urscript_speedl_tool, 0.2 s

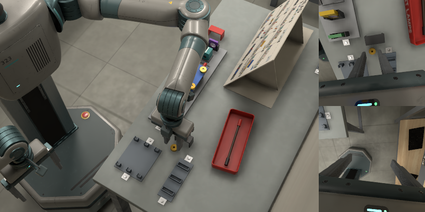R -419 1174 456, 0 100 0, -69 0 -72, 128. L -19 1270 619, 0 100 0, 85 0 -53, 38. Base. Camera 2198, -4 86 52, 100 5 0

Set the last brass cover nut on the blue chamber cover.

speedl(in_tool([0.000, 0.000, 0.000, 0.00, 0.00, 0.00]), a=5) # right
rq_move(0) # right
speedl(in_tool([0.002, 0.000, 0.012, 0.00, 0.00, 0.00]), a=5) # left
rq_move(180) # left
set_base([0.000, 0.000, 0.00])
